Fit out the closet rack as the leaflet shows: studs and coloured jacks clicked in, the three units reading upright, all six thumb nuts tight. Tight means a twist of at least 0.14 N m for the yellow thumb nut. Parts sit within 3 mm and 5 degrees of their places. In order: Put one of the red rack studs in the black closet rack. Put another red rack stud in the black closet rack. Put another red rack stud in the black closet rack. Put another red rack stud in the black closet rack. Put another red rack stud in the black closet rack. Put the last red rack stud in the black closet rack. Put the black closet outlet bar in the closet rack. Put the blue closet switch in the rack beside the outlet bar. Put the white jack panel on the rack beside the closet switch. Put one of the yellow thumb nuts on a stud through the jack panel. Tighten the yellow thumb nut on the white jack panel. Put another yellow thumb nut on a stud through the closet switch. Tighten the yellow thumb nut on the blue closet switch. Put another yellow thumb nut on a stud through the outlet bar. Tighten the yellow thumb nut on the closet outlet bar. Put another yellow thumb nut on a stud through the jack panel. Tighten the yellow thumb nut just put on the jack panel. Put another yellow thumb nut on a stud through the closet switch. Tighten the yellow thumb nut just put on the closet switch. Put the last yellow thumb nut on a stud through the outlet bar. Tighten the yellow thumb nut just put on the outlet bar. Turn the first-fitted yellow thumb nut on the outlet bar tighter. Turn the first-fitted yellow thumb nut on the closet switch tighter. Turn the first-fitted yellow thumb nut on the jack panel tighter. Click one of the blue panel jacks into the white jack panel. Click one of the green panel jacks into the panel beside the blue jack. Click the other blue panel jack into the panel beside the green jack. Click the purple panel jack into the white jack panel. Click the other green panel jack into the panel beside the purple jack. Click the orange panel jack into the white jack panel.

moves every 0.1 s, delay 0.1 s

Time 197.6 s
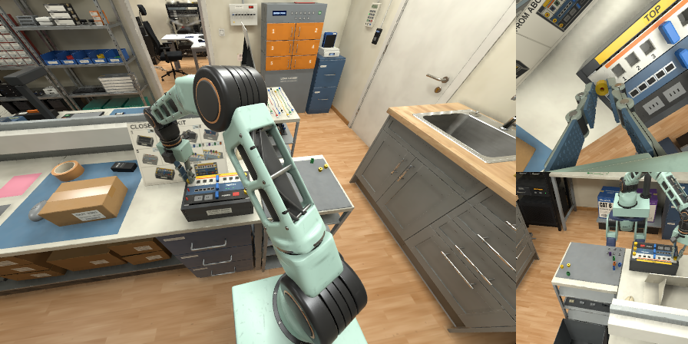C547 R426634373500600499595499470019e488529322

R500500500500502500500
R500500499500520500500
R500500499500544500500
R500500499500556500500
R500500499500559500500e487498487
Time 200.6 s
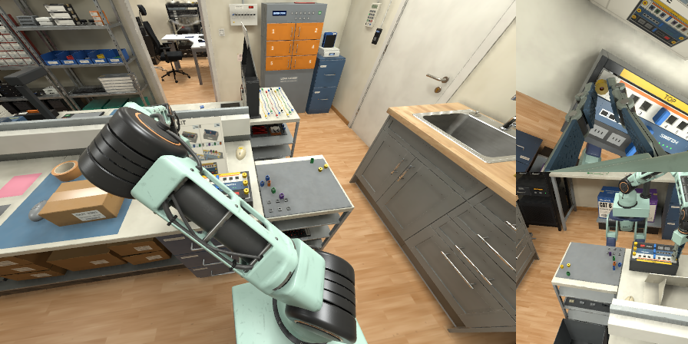C546 R426634373501600499561500579019e459536297

R500500499500501500509
hold
hold
R500498501
R501491501
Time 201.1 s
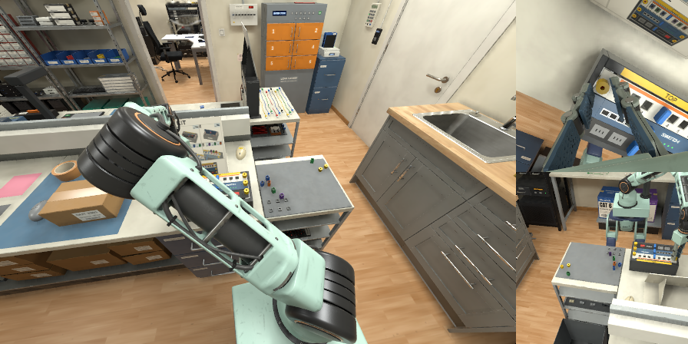C546 R426634373501600499562500579029e459536297

R507485502500499500508
R520484505500496500500
R535488510500493500500
R549493514500488500500
R558496516500483499500
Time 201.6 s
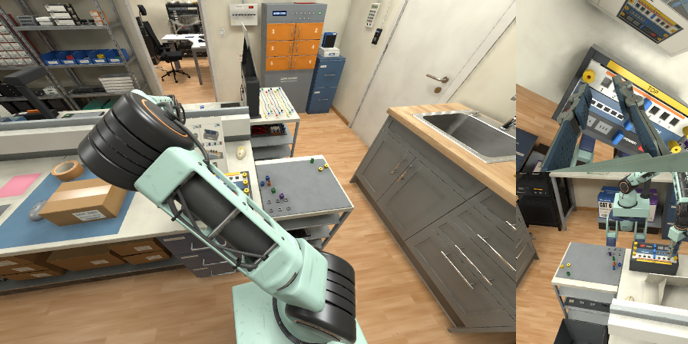C546 R437627376500600500555500583037e467529299

R563498517500479499500
R563500517500478500500e524487513
R563502517500476500500
R562503516500475499500
R563504516500474499500
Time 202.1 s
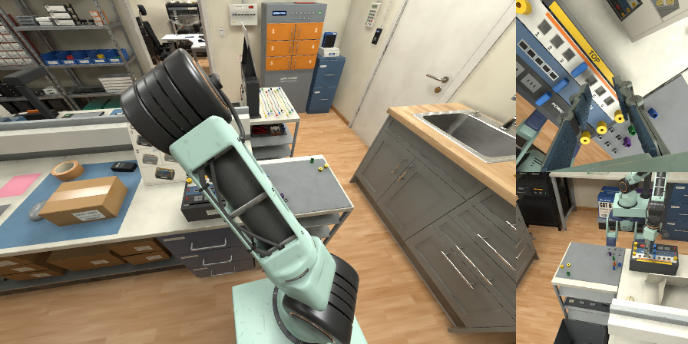C546 R471627385500600500517500599037e481521306

R563504517500473499500
R563505517500472499500
R563506516500472500500
R563507516500471500500
R562507517500471499500
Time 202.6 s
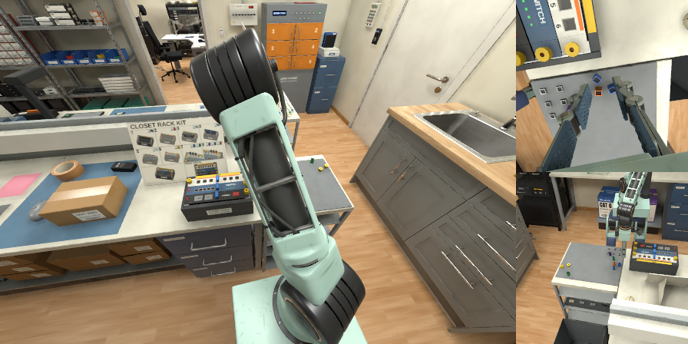C546 R505630394500600500466500594037e497520318

R562508517500472499500
R562509517500472500500
R562509516500473500500
R563510516501473500500
R561511516501475500500e532515521
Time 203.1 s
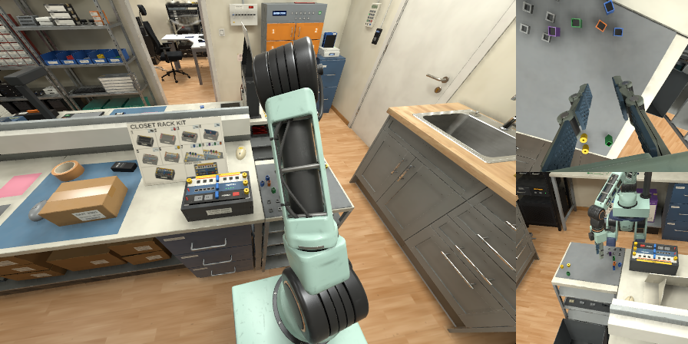C547 R539635403500600499423500564037e516525330

R561513516501476499500
R560515516501477499500
R557516515500480500500
R550517513500483500500
R541518511501487499500
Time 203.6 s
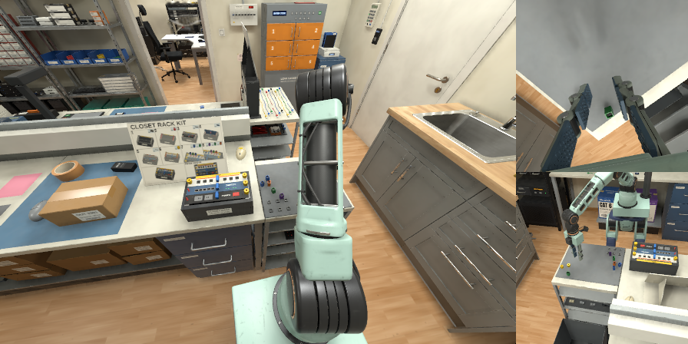C546 R571643411499600499404500527037e535538342

R531518508501490499500
R519517505501493500500
R509513503
R503509501
hold
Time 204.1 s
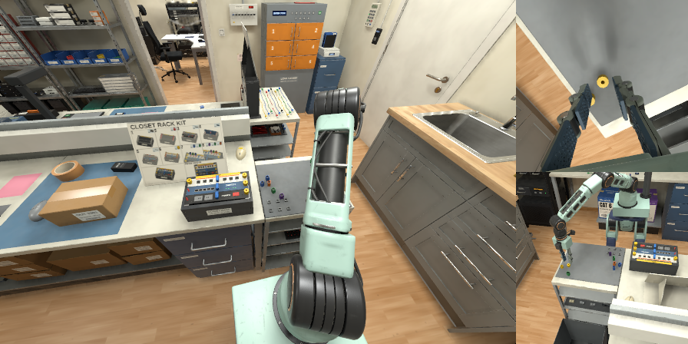C546 R583652414499600500401499514037e543546345

hold
hold
R499506500500499499494
R498512500
R498514500
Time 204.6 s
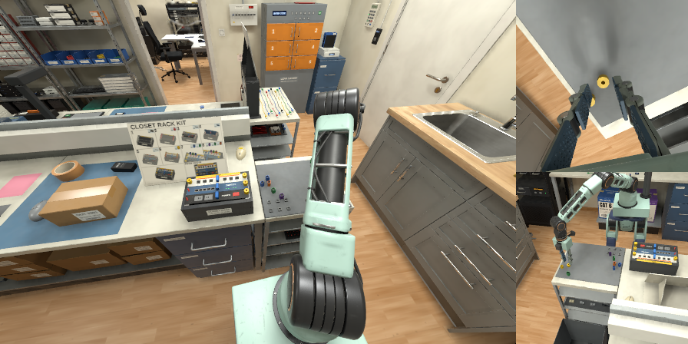C546 R583654415500600500401500513031e543547346

R499512500
R500509500
R500506501501500500470
hold
R500501500500500500500
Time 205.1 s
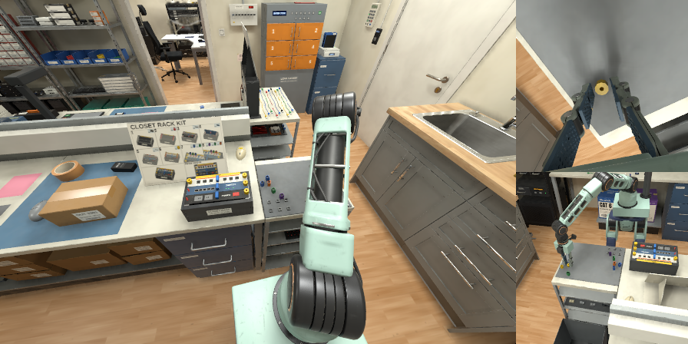C546 R582659415500600501401500513021e543549346

hold
hold
hold
R500499500
R499493499
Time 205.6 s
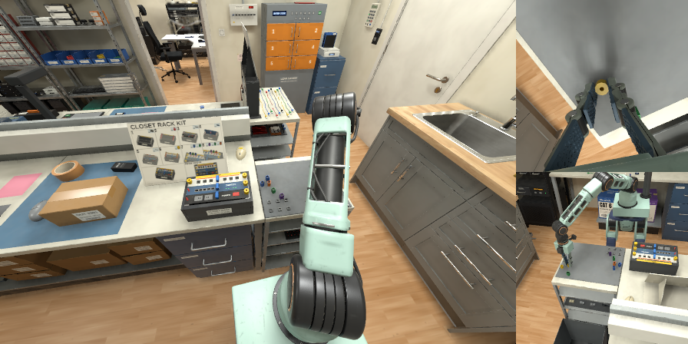C546 R582659415500600500401500513020e543549346

R495485498500498500500
R482477494500491500500
R467472489500482500500
R455472485499474499500
R447475483499468500500
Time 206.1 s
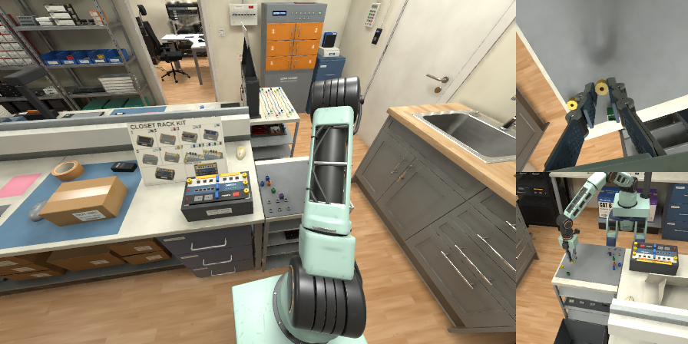C546 R569647410501600501401501488020e536535339

R444478481499465500500
R445481481499463500500
R446484482498462500500e482479478
R448485483498461500500e484482480
R449487484499462501500
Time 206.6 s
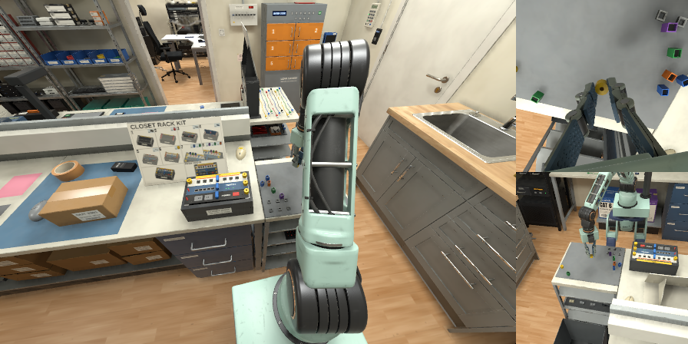C547 R540637400501600501431501427020e526521326

R451488484499462501500
R453489484499462500500
R454489484499462500500
R454490484500462500500
R454492484499462500500
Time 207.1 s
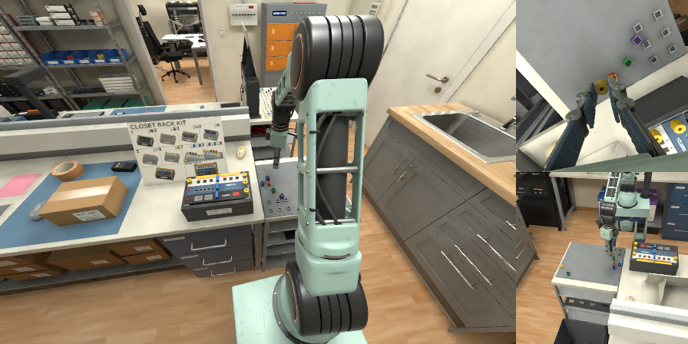C546 R514631392500600500497500400020e521514317

R454492485499463500500
R454492486499463501500
R454492485500463501500
R454493484500463501500
R453493484500462500500
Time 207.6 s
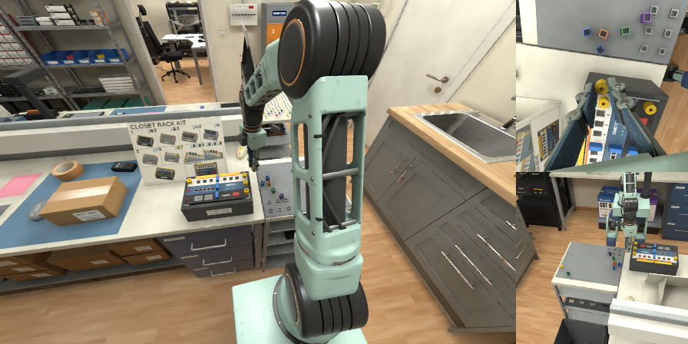C546 R489626383500600500564500423020e517512313

R452494484499462500500
R451494484499463501500
R449495483500463501500
R447496482500462501500
R445497481500462500500
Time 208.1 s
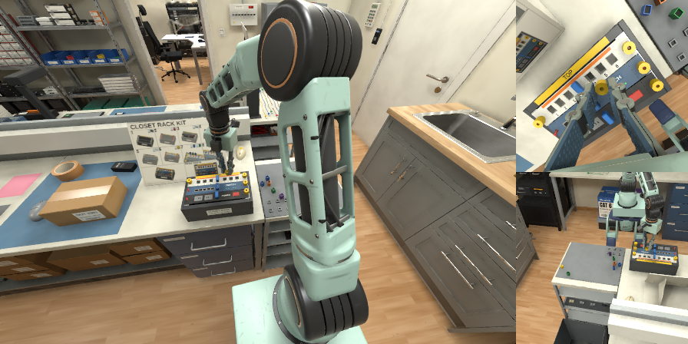C546 R462623374500600499599500484020e511513314

R443498481500464500500e478510507
R444500481500466501500e476512508
R449503482500471501500
R456506485500477501500
R467510489500483501500
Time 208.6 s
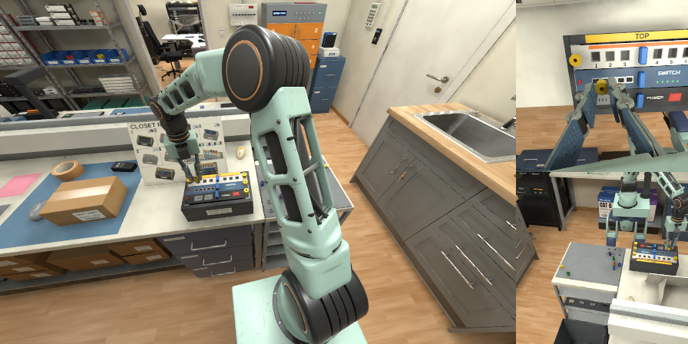C546 R433624364501600499591500542020e499520319

R478513492500488501500
R488513496500494501500
R496510499
hold
R501501500
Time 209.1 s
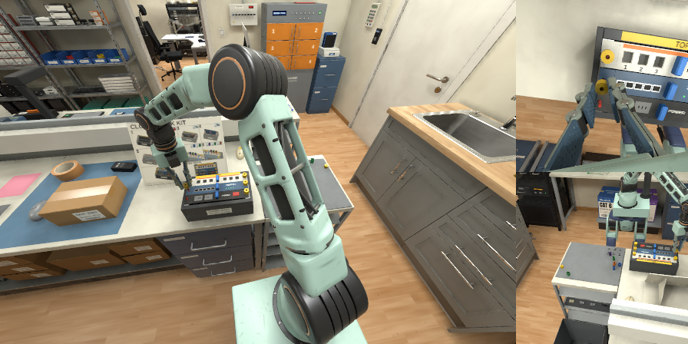C547 R427629362500600499585501552020e496523321

hold
hold
R501501500500493499500
R501502500500486499500
R501504500500483500500
R501506500500483500500
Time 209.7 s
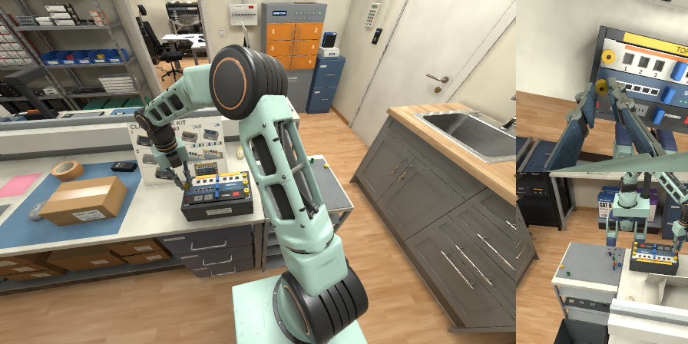C546 R427630362501600499578500563020e496524322

R501508500500484500500
R500508500500485500500
R500506500500490500500e504505508
R500505500e505505508
R500503500e503503505
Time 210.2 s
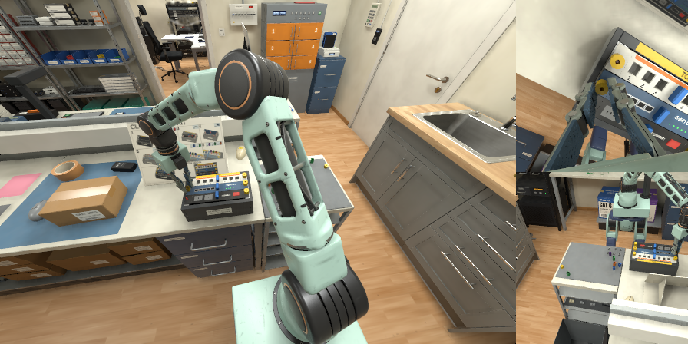C546 R428633362501600499560500580020e498527326

R500503500500504500500
R500503500500525500500
R500504500500547500500
R500503500500557499500
R500503500500560499500
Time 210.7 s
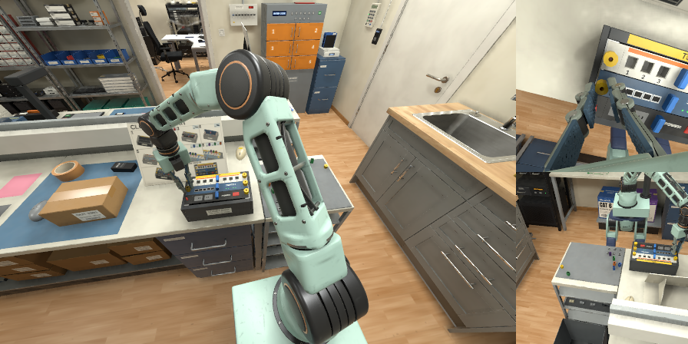C546 R427634362500600499589500545019e495525323

R500503500500560499500
R500503500500560499500
R500503500500559499500
R500503500500560499500
R500503500500560499500
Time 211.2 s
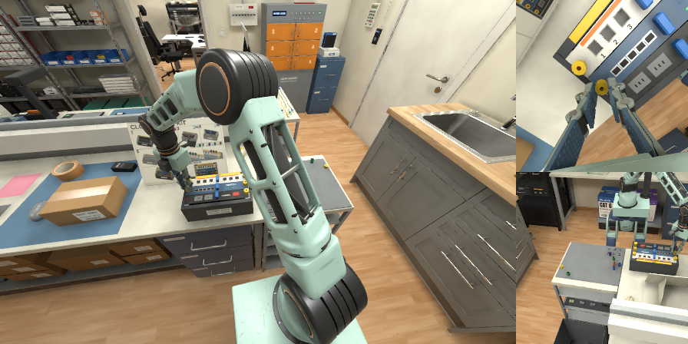C546 R427634362500600499581499441019e490523317

R500503500500559499500
R500503500499559500500
R500503499499560500500
R500503499500560499500e486500486
R500503499500560499500
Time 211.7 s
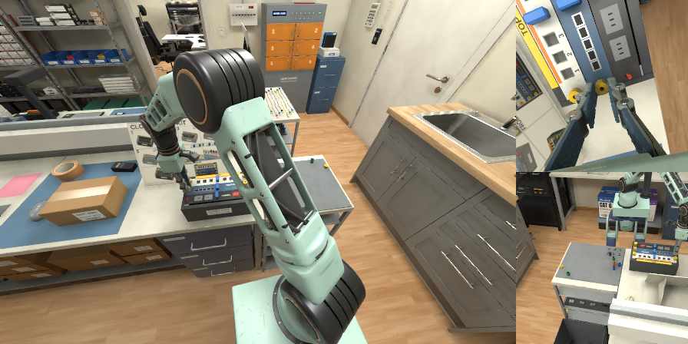C546 R427634362499600499483499401019e484522310

R500503499499560499500
R500503499499559500500
R500503499500559500500
R500503499500559499500
R500503499500560499500
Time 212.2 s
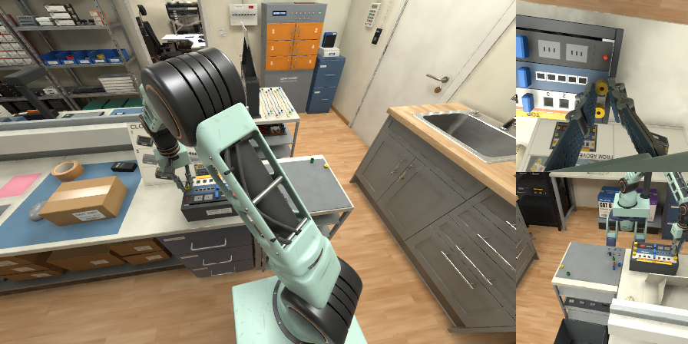C546 R427634362500600500404500470019e478522305

R500503499500559500500
R500503499500559500500e485504487
R500503499500560499500
R500503498500559499500
R500503499500560500500
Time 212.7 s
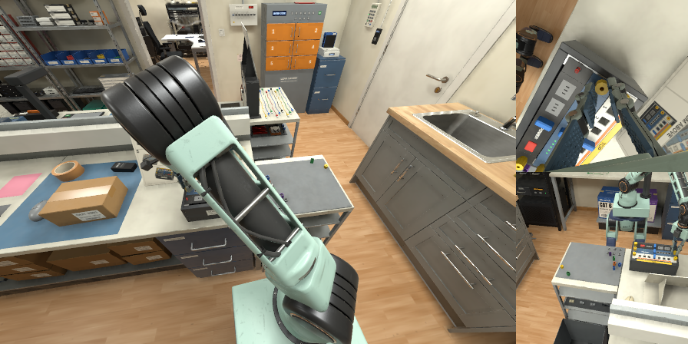C546 R428634363500600500430500572019e472524298

R500503499500560500500
R500503499500560499500
R500503499500559499500e483510487
R500503499500560499500e481513485
R500503499500559499500
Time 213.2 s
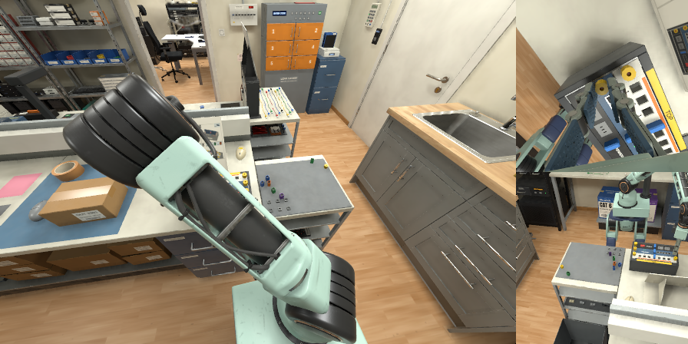C546 R428634362501600499533500594019e464528292

R500503499500555499500
R500503499500535500500
hold
hold
hold
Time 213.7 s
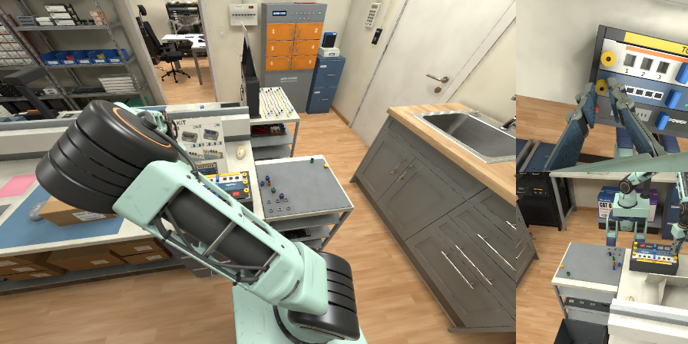C546 R428634362500600499582500557019e461530289

R500500500500500500500
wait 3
R500500500500500500510
R500500500500500500509
hold
hold
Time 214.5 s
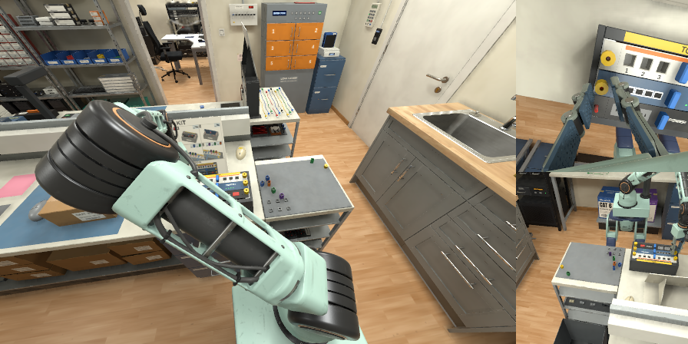C546 R428634362501600499582500557028e461530289

R499501500500492500500
R500502500500469500500
R500502499500449500500
R500500499500443500500
R500500500500442500500
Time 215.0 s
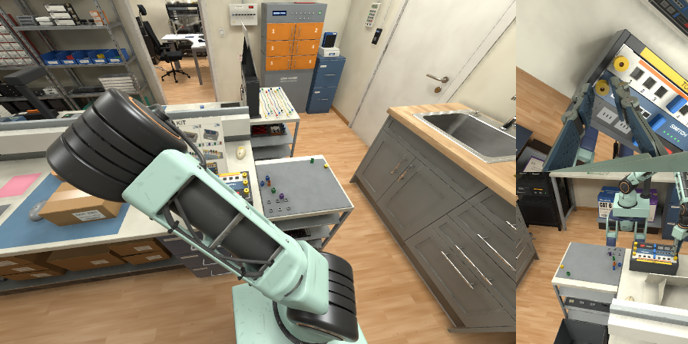C546 R427634362501600500532500595028e465527292

R500500500500441500500
R500500501500441500500
R500499500500441500500
R500500500500441500500
R500500500500441500500
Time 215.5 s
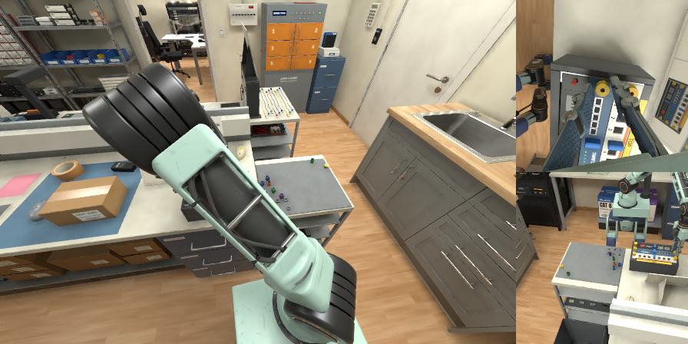C546 R427634362501600501429500570028e472524298

R500500500500441500500
R500500500500440500500e510497510
R501500500500441500500
R500500500500441500500
R500500501500442500500
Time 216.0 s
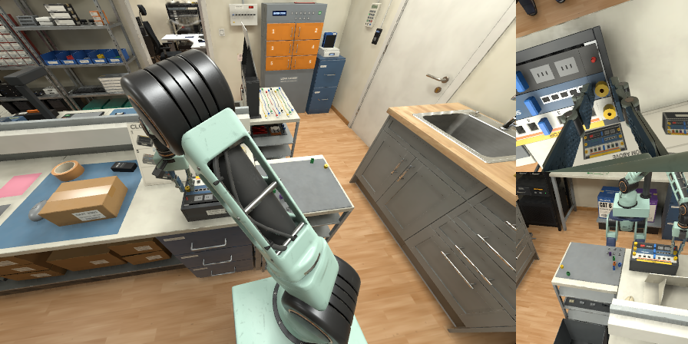C546 R428634362500600501406500467028e479522304

R500500500500441500500
R500500500500441500500
R500499500500441500500
R500500500500441500500
R500500500500440500500
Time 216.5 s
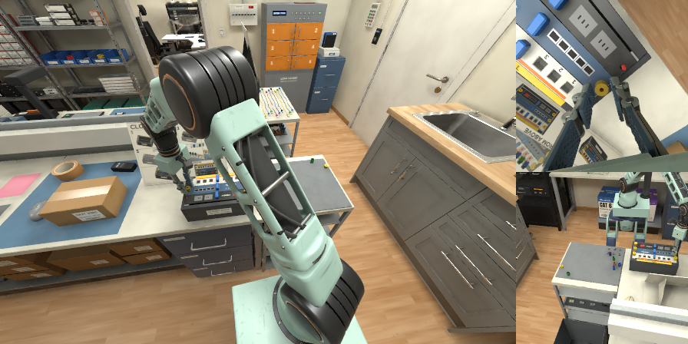C546 R428634362499600500488500401028e485521311

R500500500500441499500
R500500500500442499500
R500501500500450500472e506502508
R500500501500473501500
R500500500500492500500
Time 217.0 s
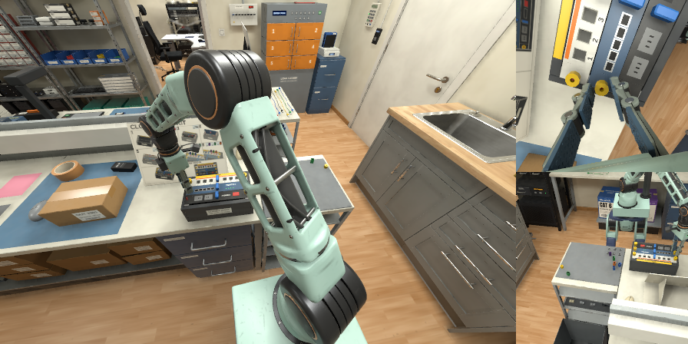C546 R427634362500600499571499429028e489522316

R500500500500499500500
hold
hold
hold
hold
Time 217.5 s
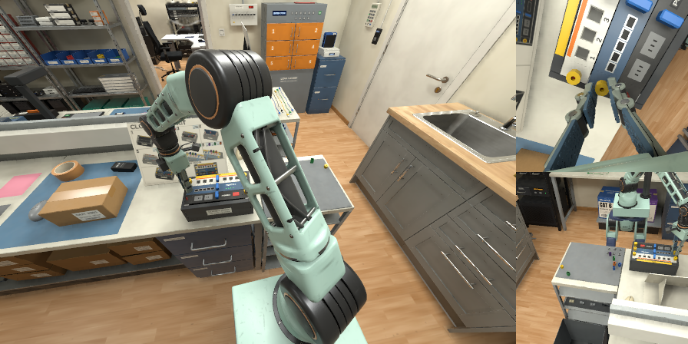C546 R428634362500600499571499430019e489522316

hold
hold
R500500500500509500500
R500500500500532500500
R500500500500552500500
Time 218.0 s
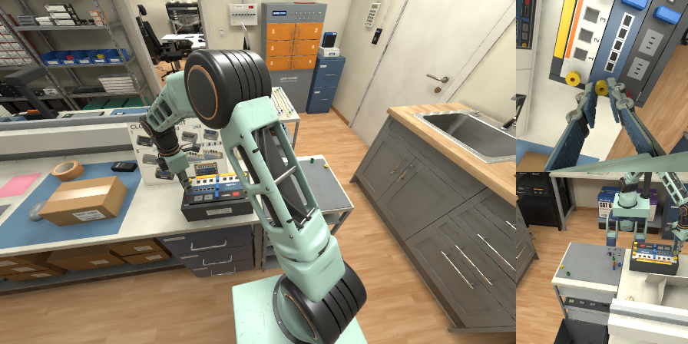C546 R427634362500600499555499416019e488522314

R500500500500559500500
R500500499500559500500
R500500499500559500500
R500500499500560500500
R500500499500559500500
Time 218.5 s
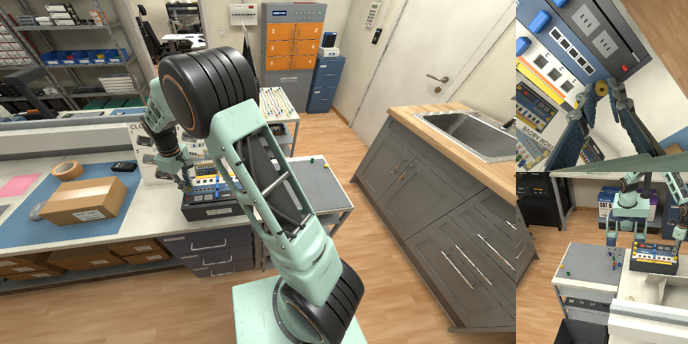C547 R428634362499600500449500414019e483521308

R500500499500560500500
R500500499500560500500
R500500499500560500500
R500500499500559500500e486504487
R500500499500558500500
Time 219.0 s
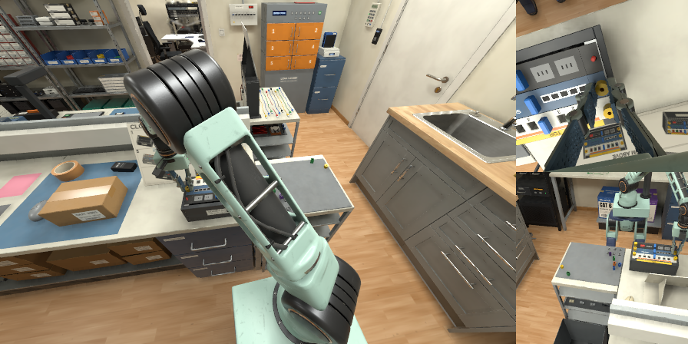C547 R428634362500600501400500509019e476522302

R500500499500559500500
R500500499500560500500
R500500499500560500500
R500500499500559500500
R500500499500559500500
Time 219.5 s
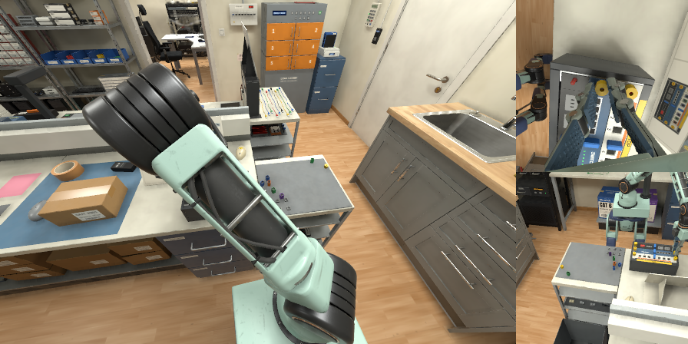C547 R428634362501600500465500594019e469525296

R500500499500560500500e485508487
R500500499500560500500
R500500499500559500500
R500500499500560500500
R500500499500550499500
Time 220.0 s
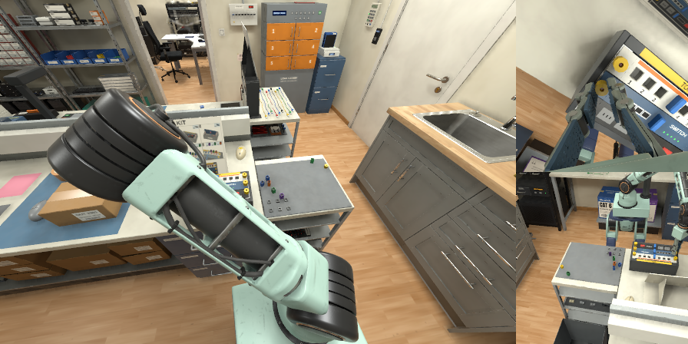C547 R428634362501600499569500572019e462530290

R500500499500527499500
R500500499500508500500
R500500499500501500500
hold
R500500499500499500510
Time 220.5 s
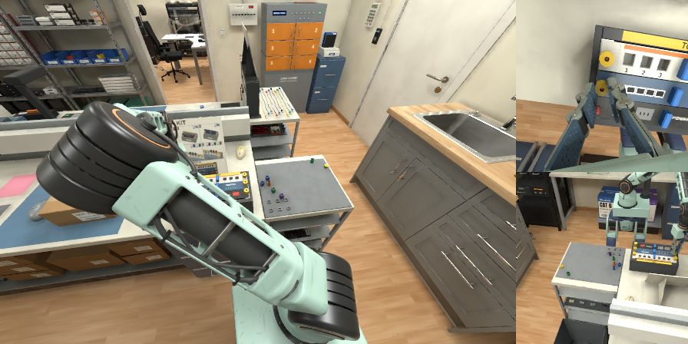C547 R428634362501600499585500552019e461531289

hold
hold
hold
R500500500500491500500
R500500500500469500500
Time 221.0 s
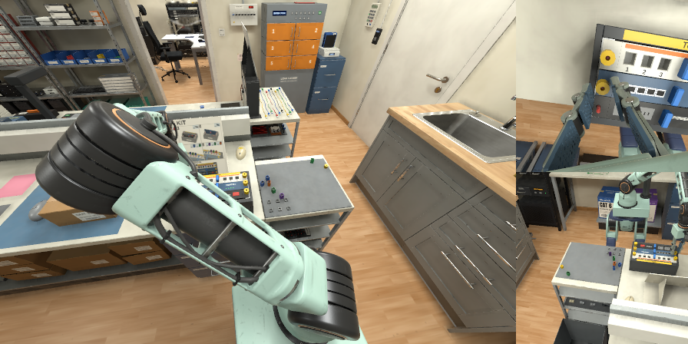C546 R427634362501600499582500557029e461530289

R501500501500451500500
R501499501500444500500
R500500500500444500500
R499500500500443500500
R500500500500443500500e510494509
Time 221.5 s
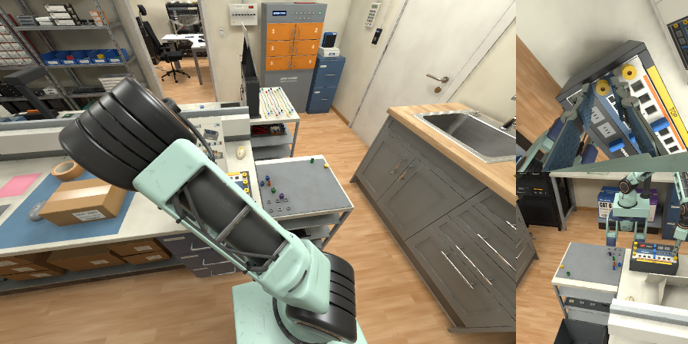C546 R428634362501600500496500600029e468526294

R500499500499443500500
R500500500499443500500
R500500501500444501500
R500499500500444501500
R500499499500443500500
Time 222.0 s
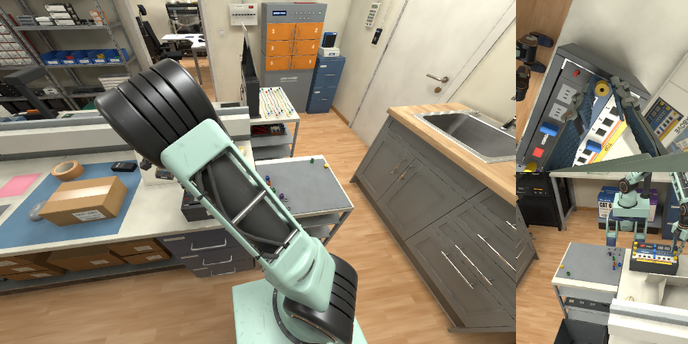C546 R428634362500600500410500545029e474523300

R500500500500443500500
R500501501499443500500
R501500500499443500500
R500500500500444500500
R500500500500444500500e508499508
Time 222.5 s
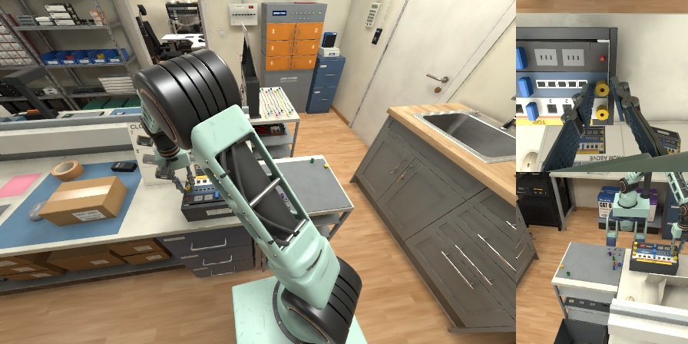C546 R428634362500600500418500443029e480522306

R500500500500443500500
R500500500499443500500
R500500500499443500500
R500500500500444501500
R500500500500443501500
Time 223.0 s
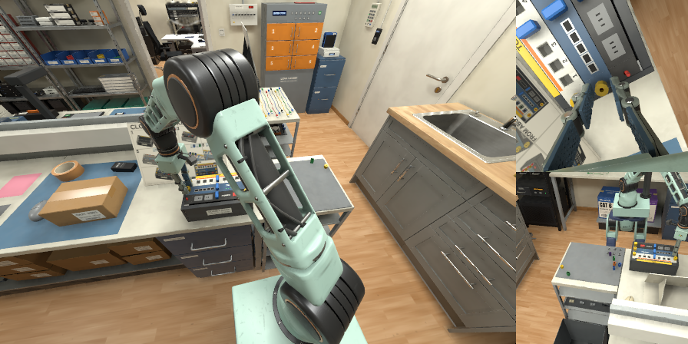C547 R428634362500600499511499401029e486522312

R500500500500452500471
R500500500500474500500
hold
hold
hold
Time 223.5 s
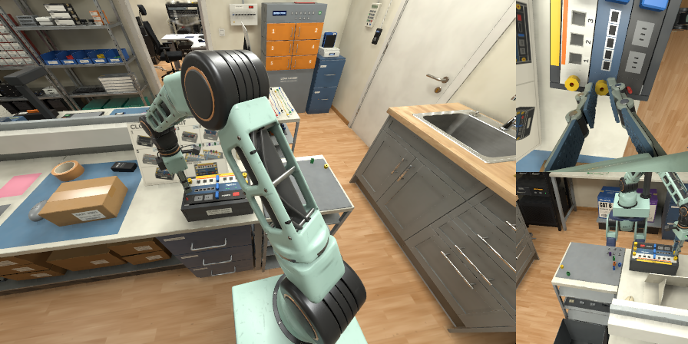C547 R428634362500600499553499415019e488522315

hold
R500500500500509500500
R500500500500531500500
R500500500500549500500
R500500499500556500500
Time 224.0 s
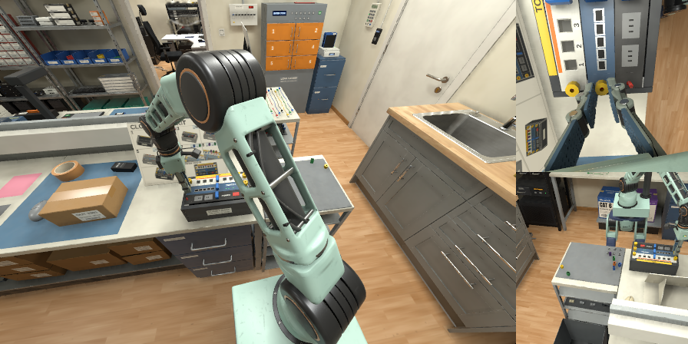C546 R427634362500600499515499401019e486522312

R500500499500558500500
R500500499500557500500
R500500499500557499500e487501487
R500500499500557499500
R500500499500557500500
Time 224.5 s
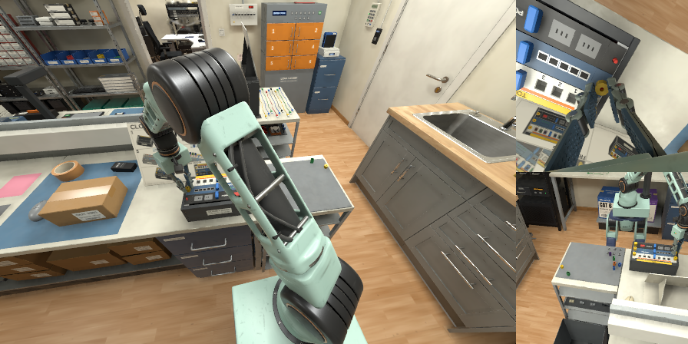C547 R428634362500600500420500440019e480522306

R500500499500557500500
R500500499500557500500
R500500499500557500500
R500500499500557500500
R500500499500557500500e486505487
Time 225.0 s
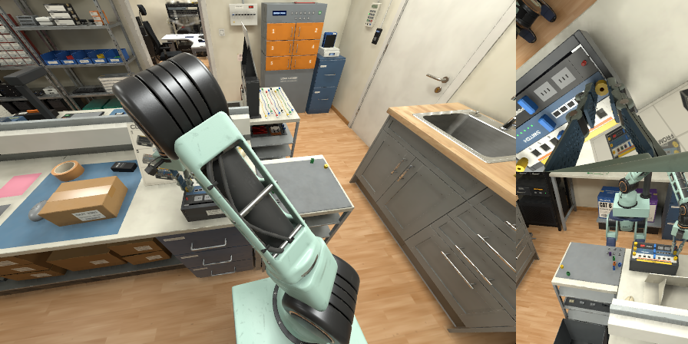C547 R428634362500600500409500542019e474523300

R500500499500557500500
R500500499500557499500
R500500499500557499500
R500500499500557500500
R500500499500557500500
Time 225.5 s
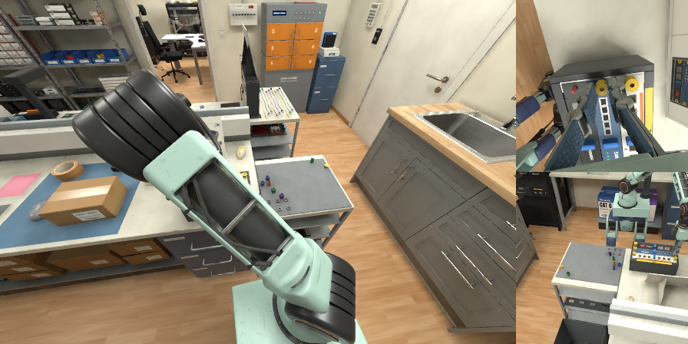C547 R428634362501600500495500600019e468526294

R500500499500557499500
R500500499500557499500
R500500499500556499500
R500500499500548499500e487510490
R500500499500526500500
